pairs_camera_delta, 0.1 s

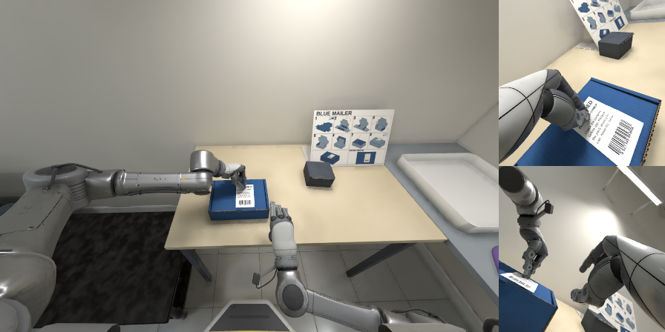R 80 158 575, -3 -32 95, -2 -95 -32, 22, tips 14 24 134, 17 78 135, 7 47 80, -11 44 71. L -27 89 722, 29 79 54, -54 60 -59, 0, tips 18 -45 134, 18 -54 135, 7 -49 68, -11 -47 60. Base. Head 0 45. Camera 666, 0 -71 -71

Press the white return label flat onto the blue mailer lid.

R: position x=+21 y=-2 z=-4 rotation rx=-1.2 ry=+0.0 rz=+0.0 grip=+3 thumb thumb_x=+0 thumb_y=-2 thumb_z=+0 index index_x=+0 index_y=+3 index_z=+0 middle middle_x=+0 middle_y=+0 middle_z=+0 ring ring_x=+0 ring_y=+0 ring_z=+0 | L: position x=+0 y=+3 z=+3 rotation rx=-0.1 ry=-0.1 rz=+0.1 thumb thumb_x=+5 thumb_y=-38 thumb_z=-22 index index_x=+8 index_y=+39 index_z=-25 middle middle_x=+0 middle_y=+0 middle_z=+0 ring ring_x=+0 ring_y=+0 ring_z=+0 | base forward=+0 left=+0 turn_left=+0.0
